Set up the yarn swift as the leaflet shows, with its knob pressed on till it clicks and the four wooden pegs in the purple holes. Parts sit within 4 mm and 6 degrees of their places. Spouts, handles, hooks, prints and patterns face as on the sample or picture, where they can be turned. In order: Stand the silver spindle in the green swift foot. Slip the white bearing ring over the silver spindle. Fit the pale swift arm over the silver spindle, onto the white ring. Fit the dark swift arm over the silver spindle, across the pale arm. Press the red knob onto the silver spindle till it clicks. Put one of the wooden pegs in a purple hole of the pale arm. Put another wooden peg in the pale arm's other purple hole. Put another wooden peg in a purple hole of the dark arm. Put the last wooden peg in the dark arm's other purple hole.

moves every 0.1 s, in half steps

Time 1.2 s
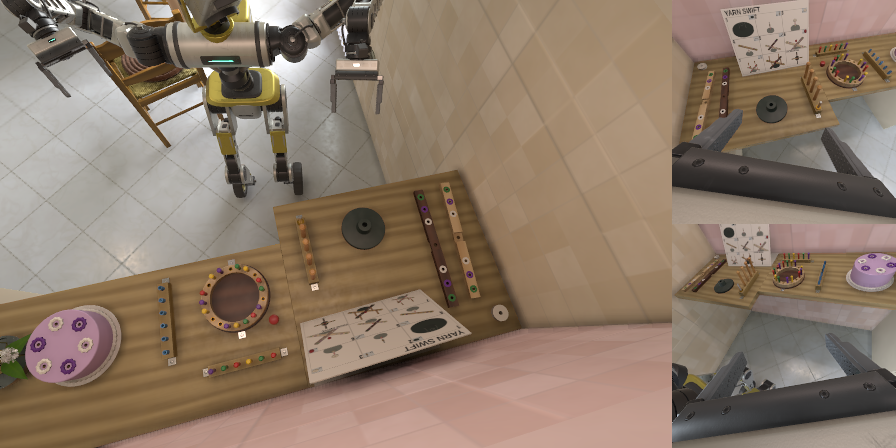C570 R340691416552561440425499434110e305708501 L525685397501565424402517514110e539672505

L500500500500500500460
L496506496500500500460
L491514489500502502460
L484528479500504502460
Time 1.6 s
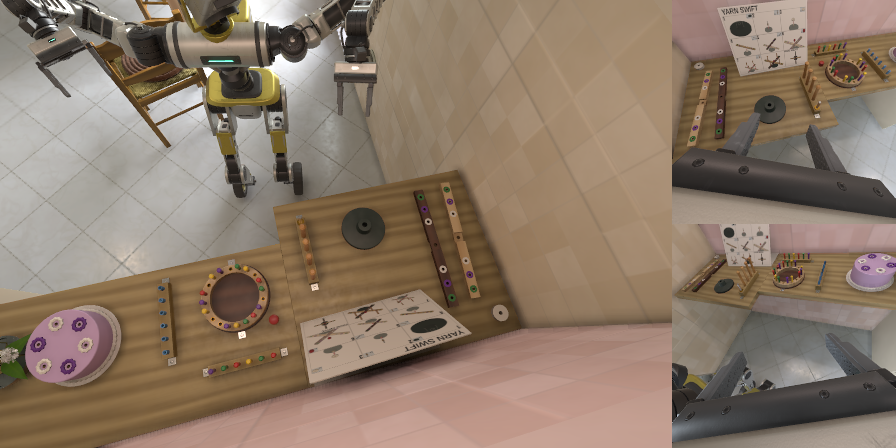C570 R340691416552561440425499434110e305708501 L524687395500565424402517514051e540672505

L478544470500506502462
L469558460500508504500
L462568453500510506500
L458576447500512506500
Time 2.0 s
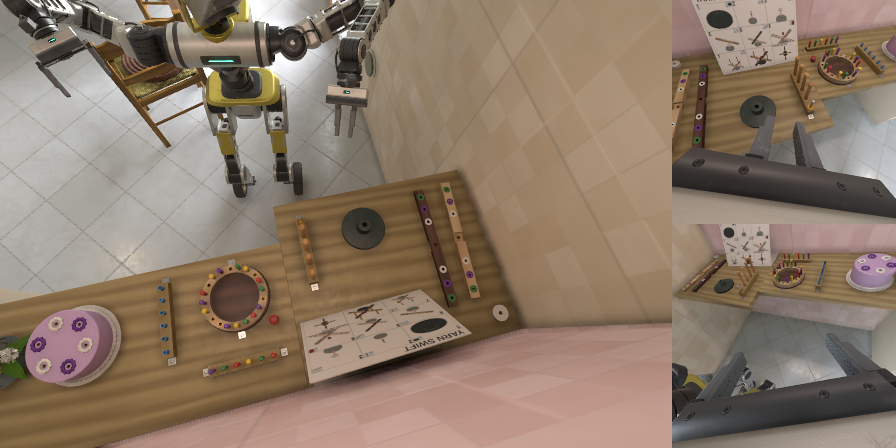C570 R340691416552561440425499434110e305708501 L517701386493565425403513521027e544673496

L456578445500510506500
L456576447498510506500
L458576447498512506500
L458576447500512506500
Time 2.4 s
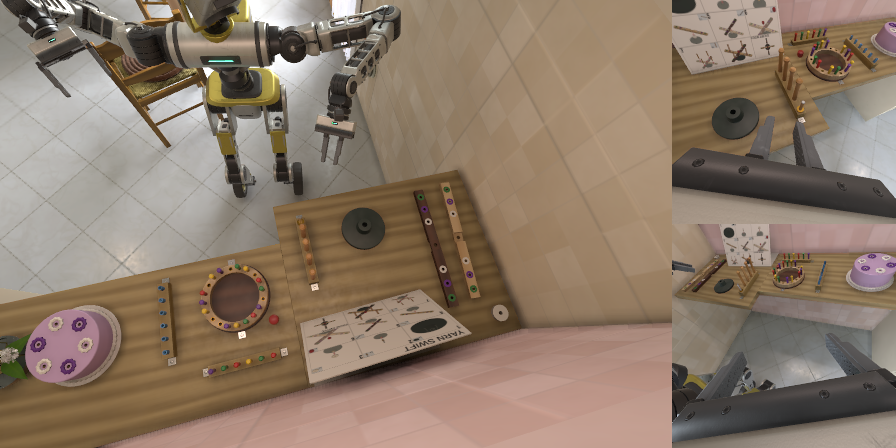C570 R340691417552561440425499434110e305708501 L507718373483565426405509530027e551684479

L458576447500510506500
L460576447500510506500e492652420
L458576445498510506500
L454574445498510506500
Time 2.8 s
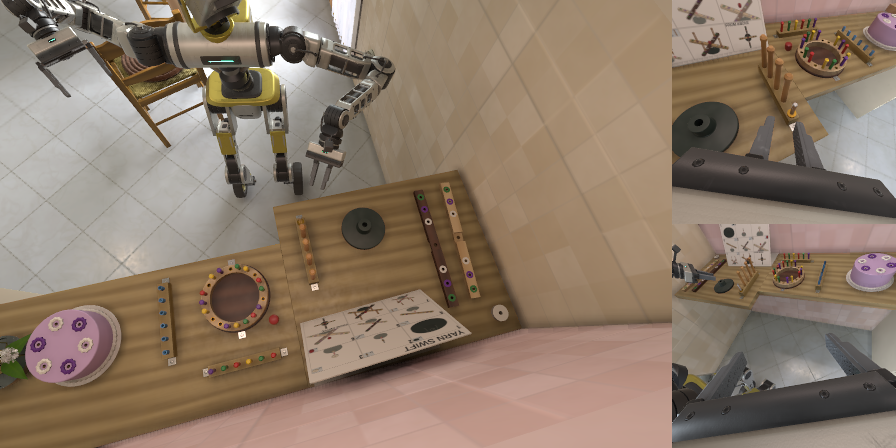C570 R340691416552561440425499434110e305708501 L498736361474564427407504537027e551715462

L454576447500510506500
L460570453500510506500
L467560460500508504500
L476544470500506504500
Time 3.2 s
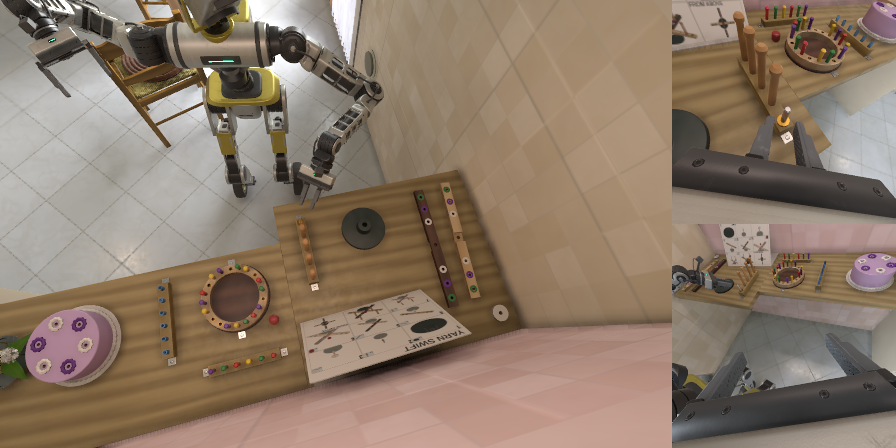C570 R340691416551561440425499434110e305708501 L490750351467563430410501543027e543730452

L482528479500504502500
L491516491
L498506496
hold
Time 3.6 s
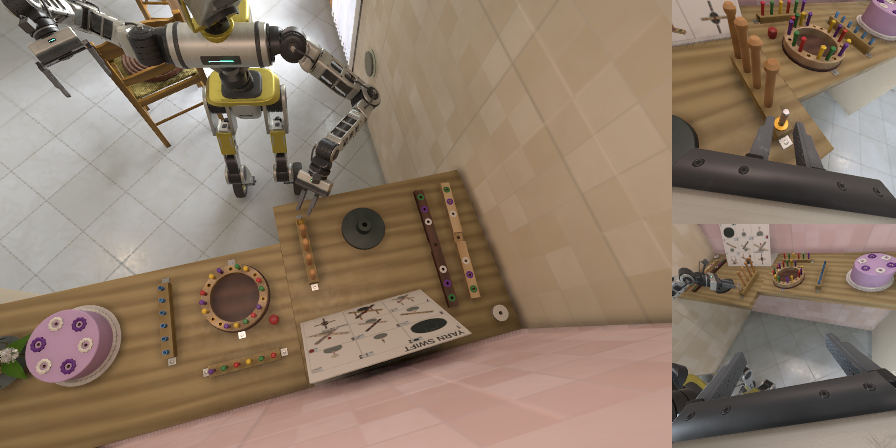C570 R340691416552561440425499434110e305708501 L488753349466563430410500544027e541733450

hold
L500500500
L496506494498502502500
L493516486
L488526477
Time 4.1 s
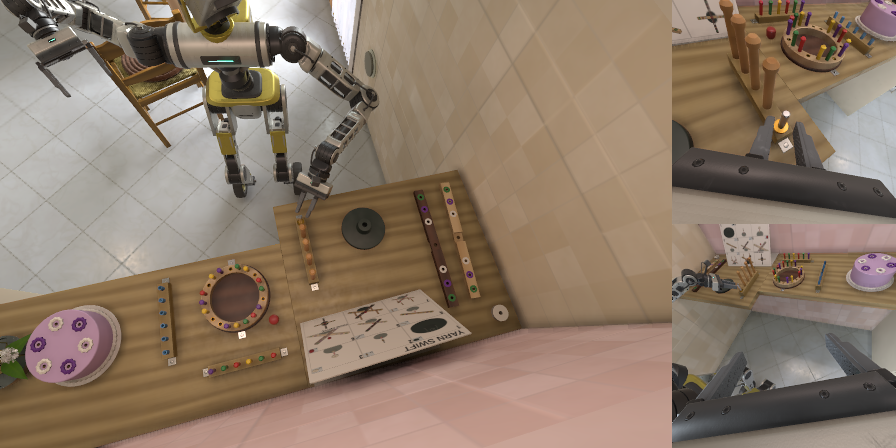C570 R340691416552561440425499434110e305708501 L487755348464562430411500545027e540735449

L484530471
L486528475
L493518482
L495510492
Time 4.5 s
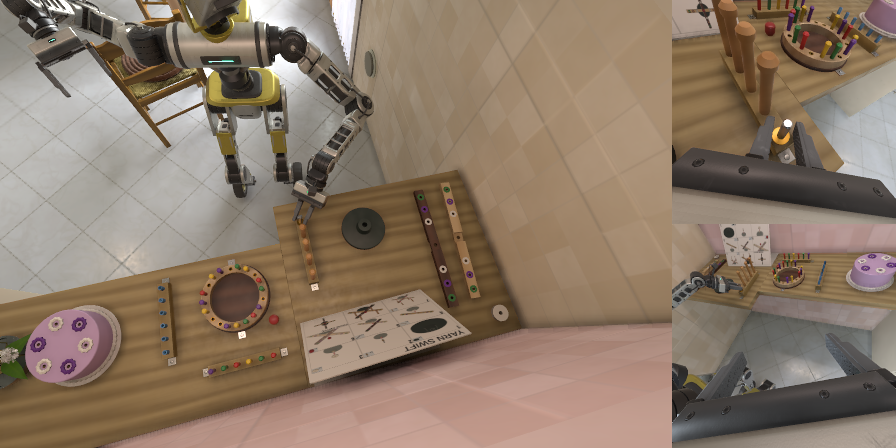C570 R340691416552561440425499434110e305708501 L484761342464562430411500545027e536739445

hold
hold
hold
L502500500500500500473
hold
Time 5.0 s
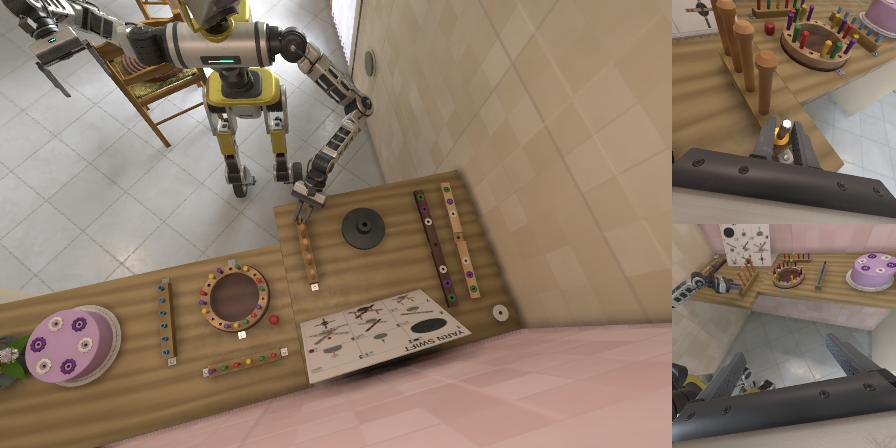C570 R340691416552561440425499434110e305708501 L484761342464562430411500545011e535739444

hold
hold
L500494500
L500484500
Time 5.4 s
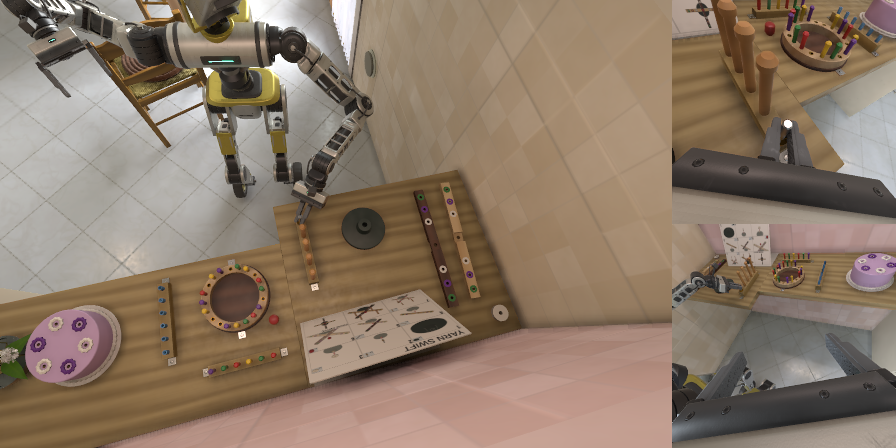C570 R340691416552561440425499434110e305708501 L484760342464562430411500545010e536739444

L500472500
L500464500
L500456500
L502450500
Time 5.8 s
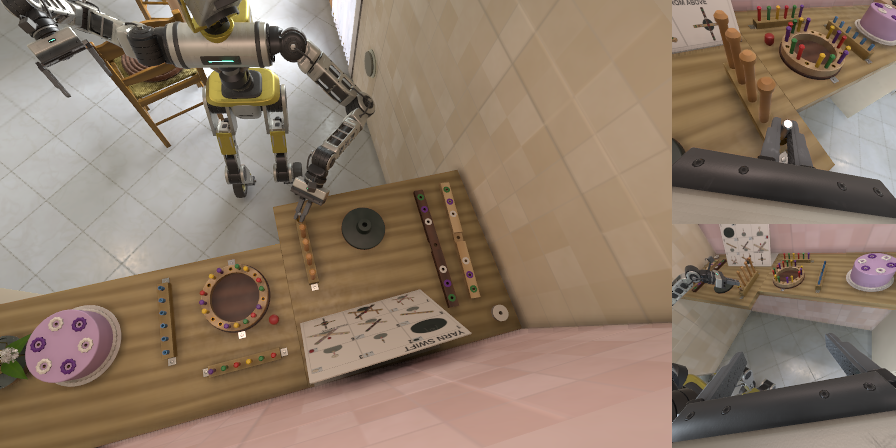C570 R340691416552561440425499434110e305708501 L485752342464562430411500545010e536736443

L522452498500492500500
L556462496500480500500
L582474494500472500500
L592488495500468500500
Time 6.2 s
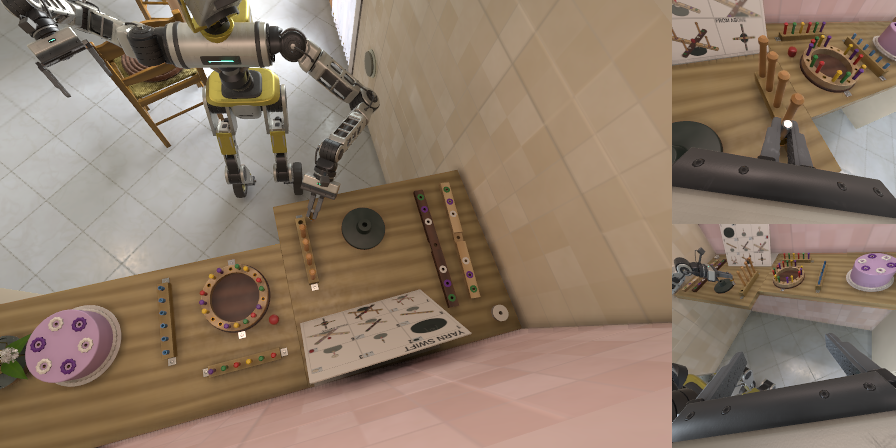C570 R340691416552561440425499434110e305708501 L495744341474562426406500533010e540732444

L596494495500466500500
L598494495500466500500
L598494495500466500500
L598494495500464498500
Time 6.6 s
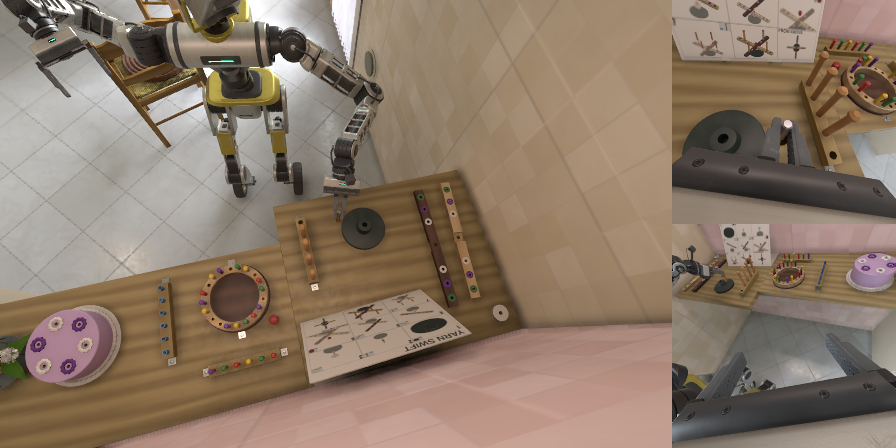C570 R340691416552561440425499434110e305708501 L520743340496562422400499505010e543729449

L596496497500464498500
L596496497500466500500
L584504498500472500500
L562520499500478498500
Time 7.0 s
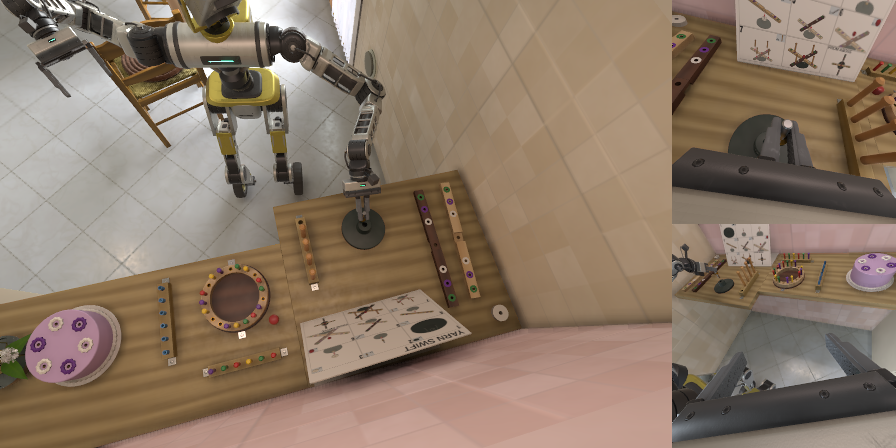C570 R340691416552561440425499434110e305708501 L537743340513562423401500483010e544728451

L536530499500486498500
L512528499
L500520500
hold
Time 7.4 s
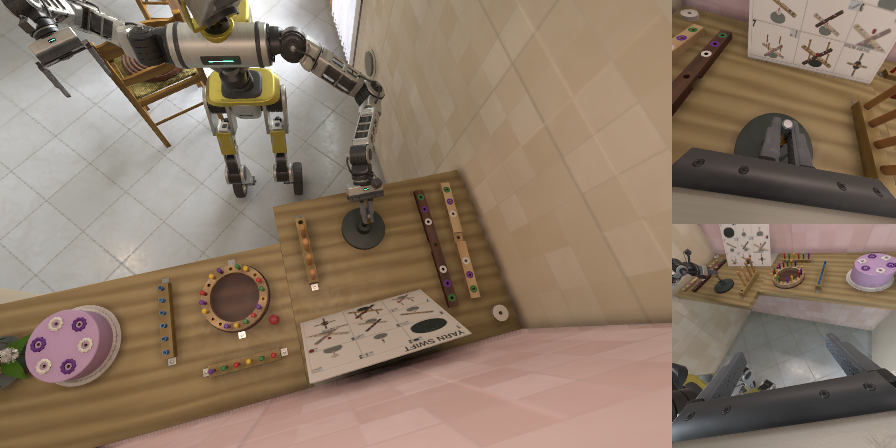C570 R340691416552561440425499434110e305708501 L542749340518562424403500477010e544729451

hold
hold
L500502502
L500506502498500502500
L498508502
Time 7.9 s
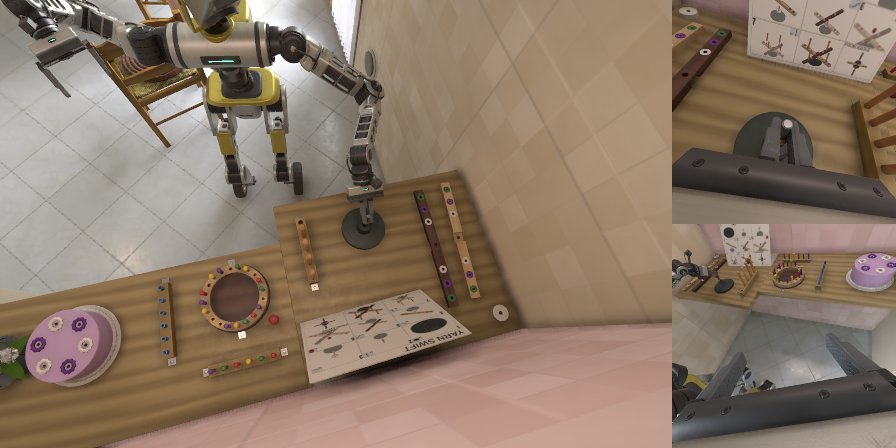C570 R340691416552561440425499434110e305708501 L542750340518562423403499477010e544730452

L498510500
L500510500
L500510500
L500510500
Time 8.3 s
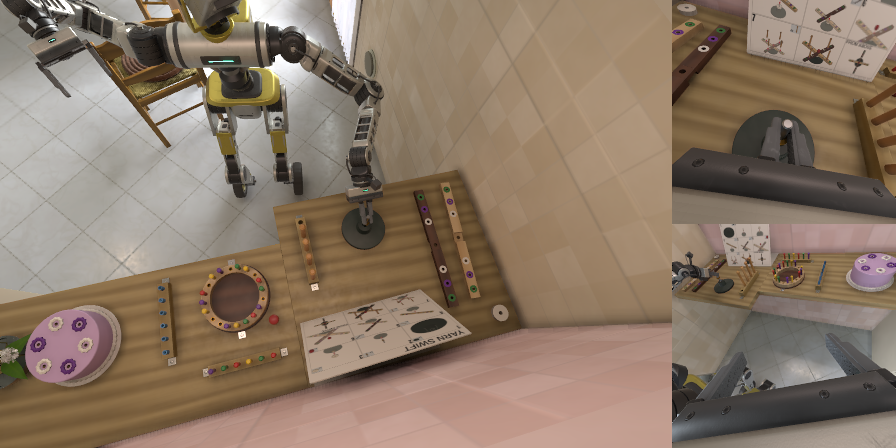C570 R340691416552561440425499434110e305708501 L542752340518562423403499477010e544730452

L500512500
L498512500
L498510500
L500510500
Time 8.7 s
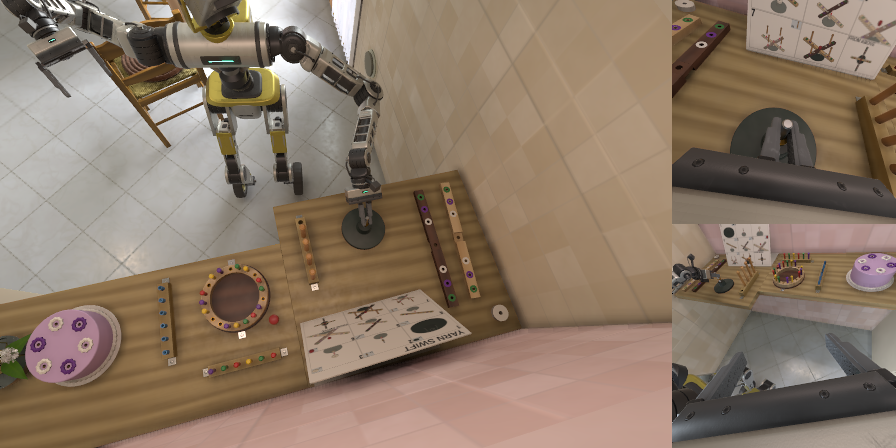C570 R340691416552561440425499434110e305708501 L542755340518562423403499477010e543731453

L500510500
L500510500
L500510502
L500510502
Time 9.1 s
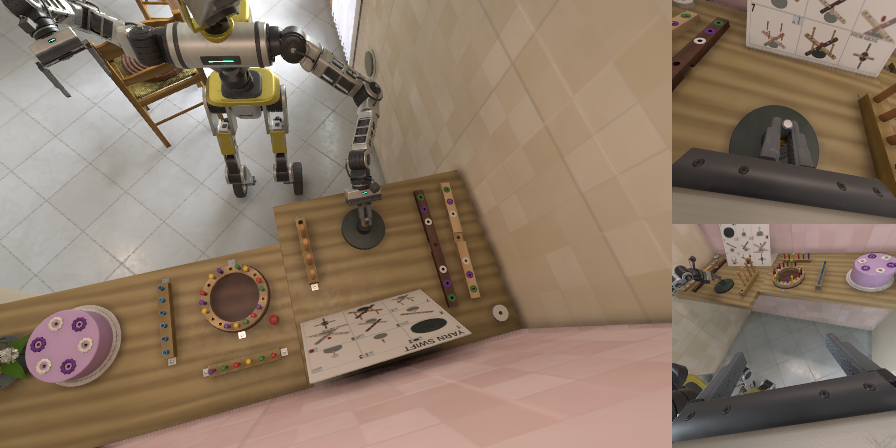C570 R340691416552561440425499434110e305708501 L542757340518561423403499477010e543732453

L500508500
L500506500
hold
hold
R500500500500500500460 L500502500500500500540
